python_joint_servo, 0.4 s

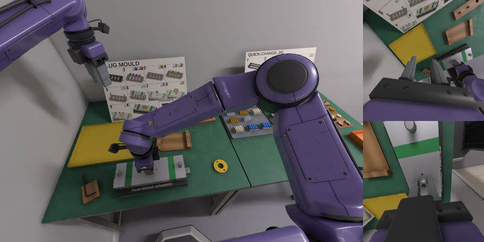R joints 121 3 63 103 98 73 -23, 374 64 81, 0 0 -100, -100 2 0, 23. L joints 125 21 66 55 -13 -126 -146, 599 180 321, 0 0 -100, -65 -76 0, 38. Torso joints 682. Base. Camera 128 -13 596, 66 -11 -74, -17 -99 0
right.servo_j([2.110, 0.052, 1.104, 1.806, 1.706, 1.270, -0.408])
right.gripper.move(0.023)
left.servo_j([2.190, 0.366, 1.152, 0.967, -0.233, -2.192, -2.545])
left.gripper.move(0.038)
torso.move(0.682)
base.move(0.000, 0.000, 0.000)

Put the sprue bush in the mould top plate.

right.servo_j([2.099, 0.047, 1.097, 1.805, 1.698, 1.258, -0.400])
right.gripper.move(0.000)
left.servo_j([2.190, 0.366, 1.152, 0.965, -0.233, -2.192, -2.545])
